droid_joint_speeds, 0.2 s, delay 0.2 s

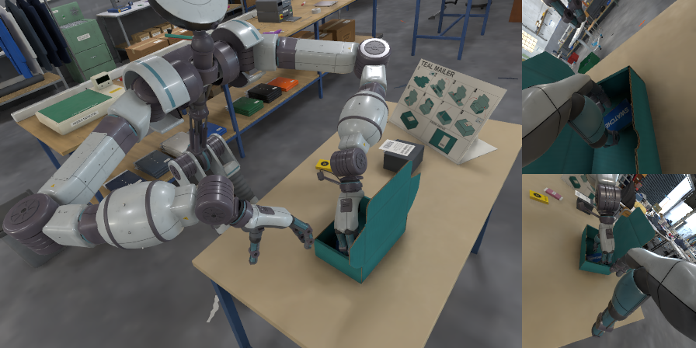R joints 72 72 -51 120 86 -58 -21, 610 -283 993, 8 -5 -100, 50 87 0, 119, tips 21 -14 152, 30 130 153, 6 130 155. L joints 105 32 -107 105 51 -37 19, 690 -52 841, 22 8 -97, -38 93 -1, 56, tips 21 -18 153, 30 -97 155, 6 -93 154. Torso joints 476. Base. Camera 1049 -662 1673, -61 52 -60, 73 67 -17

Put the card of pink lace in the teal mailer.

[0.00, 0.00, 0.00, 0.01, -0.01, 0.00, 0.01, 0.00, 0.000, 0.000, 0.000, 0.000, 0.000, 0.000, 0.000, 0.000, 0.000, 0.26, 0.21, 0.10, 0.21, 0.75, -0.11, -0.35, 0.45, 0.003, 0.010, 0.000, 0.000, -0.012, 0.000, 0.000, -0.014, 0.000, 0.001, 0.000, 0.000, 0.00]
